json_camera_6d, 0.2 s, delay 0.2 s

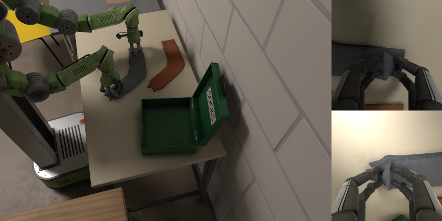R -263 -93 1391, 1 56 83, 71 -59 39, 26, tips 18 -22 147, 18 20 146, -18 19 146, -18 -19 146. L -169 -336 1554, 1 56 83, -19 -82 55, 26, tips 19 22 147, 18 -20 146, -18 -20 146, -18 20 146. Base. Camera 1119, -1 -56 -83
{"right": {"position": [-0.263, -0.093, 1.391], "rotation": [-0.705, -0.586, 0.399, 0.709, -0.590, 0.387], "gripper": 0.026, "thumb": [0.018, -0.022, 0.147], "index": [0.018, 0.020, 0.146], "middle": [-0.018, 0.019, 0.146], "ring": [-0.018, -0.019, 0.146]}, "left": {"position": [-0.169, -0.336, 1.554], "rotation": [-0.982, 0.162, -0.092, -0.186, -0.816, 0.548], "gripper": 0.026, "thumb": [0.019, 0.022, 0.147], "index": [0.018, -0.020, 0.146], "middle": [-0.018, -0.020, 0.146], "ring": [-0.018, 0.020, 0.146]}, "base": [0.000, 0.000, 0.000]}

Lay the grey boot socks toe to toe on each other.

{"right": {"position": [-0.268, -0.089, 1.388], "rotation": [-0.705, -0.587, 0.398, 0.709, -0.589, 0.387], "gripper": 0.040, "thumb": [0.018, -0.028, 0.146], "index": [0.018, 0.028, 0.146], "middle": [-0.018, 0.028, 0.146], "ring": [-0.018, -0.027, 0.146]}, "left": {"position": [-0.170, -0.341, 1.558], "rotation": [-0.983, 0.162, -0.092, -0.186, -0.816, 0.547], "gripper": 0.047, "thumb": [0.019, 0.028, 0.147], "index": [0.018, -0.035, 0.146], "middle": [-0.018, -0.035, 0.146], "ring": [-0.018, 0.027, 0.147]}, "base": [0.000, 0.000, 0.000]}
